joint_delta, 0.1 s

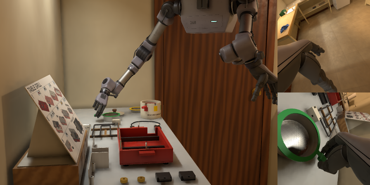R joints -14 39 41 -43 35 26, 304 -605 899, 30 -36 -88, 77 64 0, 16, tips 15 31 124, 22 62 125, 5 62 125, -11 40 63, -27 37 57. L joints 39 6 57 -22 -108 132, 562 423 1120, 24 2 -97, 72 -67 17, 96, tips 15 12 123, 26 -105 124, 5 -106 125, -16 -106 122, -40 -102 103. Torso joints 800. Base. Camera 1795 610 1334, -84 -52 -15, -52 85 -1

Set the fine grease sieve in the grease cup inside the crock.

R492505511501496507485t505535484i499482493m500483492r500500498l500500499 B500500500
